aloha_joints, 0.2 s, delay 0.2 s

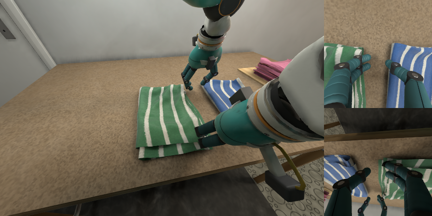R joints 75 42 -90 129 40 -83 -5, 357 -70 830, 41 5 -91, -38 92 -12, 33, tips 0 -25 145, 12 24 146, -12 24 146. L joints 94 21 -97 69 -103 60 8, 564 -16 842, 33 1 -94, 38 -92 12, 32, tips 0 25 145, 12 -24 147, -12 -24 147. Torso joints 487. Base. Head 14 43. Camera 188 21 1049, 71 18 -68, 25 -97 0
[1.649, 0.359, -1.701, 1.201, -1.792, 1.053, 0.145, 0.26, 0.000, 0.025, 0.145, 0.012, -0.024, 0.147, -0.012, -0.024, 0.147, 1.316, 0.740, -1.579, 2.248, 0.705, -1.442, -0.081, 0.26, 0.000, -0.025, 0.145, 0.012, 0.024, 0.146, -0.012, 0.024, 0.146, 0.487, 0.000, 0.000, 0.000, 0.250, 0.752]

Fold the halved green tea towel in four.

[1.649, 0.359, -1.701, 1.201, -1.792, 1.053, 0.145, 0.26, 0.000, 0.026, 0.146, 0.012, -0.024, 0.147, -0.012, -0.025, 0.147, 1.312, 0.767, -1.581, 2.250, 0.702, -1.423, -0.097, 0.26, 0.000, -0.026, 0.145, 0.012, 0.024, 0.146, -0.012, 0.024, 0.146, 0.487, 0.000, 0.000, 0.000, 0.250, 0.752]
